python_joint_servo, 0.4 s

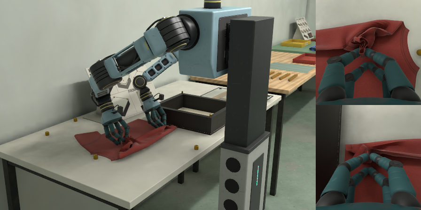R joints 68 20 -112 69 106 -77 -45, 354 -108 828, -54 0 -84, -1 100 0, 0, tips 18 -6 132, 19 10 131, -19 5 132, -19 -5 132. L joints 57 22 -91 64 86 -91 -56, 384 147 831, -52 9 -85, 17 99 0, 0, tips 19 -2 129, 19 -19 130, -19 -5 132, -19 5 132. Torso joints 811. Base. Camera -606 1277 1446, 55 -78 -30, -82 -58 0
right.servo_j([1.183, 0.341, -1.949, 1.209, 1.849, -1.342, -0.777])
right.gripper.move(0.000)
right.move_thumb(0.018, -0.006, 0.132)
right.move_index(0.019, 0.010, 0.131)
right.move_middle(-0.019, 0.005, 0.132)
right.move_ring(-0.019, -0.005, 0.132)
left.servo_j([0.999, 0.376, -1.588, 1.110, 1.496, -1.596, -0.978])
left.gripper.move(0.000)
left.move_thumb(0.019, -0.002, 0.129)
left.move_index(0.019, -0.019, 0.130)
left.move_middle(-0.019, -0.005, 0.132)
left.move_ring(-0.019, 0.005, 0.132)
torso.move(0.811)
base.move(0.000, 0.000, 0.000)

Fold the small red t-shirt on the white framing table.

right.servo_j([1.181, 0.335, -1.948, 1.197, 1.854, -1.353, -0.781])
right.gripper.move(0.021)
right.move_thumb(0.019, -0.023, 0.131)
right.move_index(0.019, 0.023, 0.130)
right.move_middle(-0.019, 0.023, 0.131)
right.move_ring(-0.019, -0.023, 0.131)
left.servo_j([0.999, 0.377, -1.588, 1.112, 1.495, -1.596, -0.977])
left.gripper.move(0.024)
left.move_thumb(0.019, 0.023, 0.131)
left.move_index(0.019, -0.024, 0.131)
left.move_middle(-0.019, -0.023, 0.131)
left.move_ring(-0.019, 0.023, 0.131)
